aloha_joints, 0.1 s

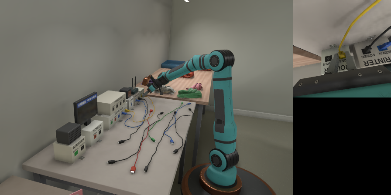R joints 20 7 111 50 35 -74, 801 -164 50, 67 22 -71, -31 95 0, 22. Camera -219 1263 602, 54 -78 -31, -81 -58 4
[0.348, 0.122, 1.931, 0.879, 0.604, -1.290, 0.20]

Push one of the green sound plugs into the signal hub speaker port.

[0.355, 0.110, 1.931, 0.869, 0.618, -1.283, 0.26]
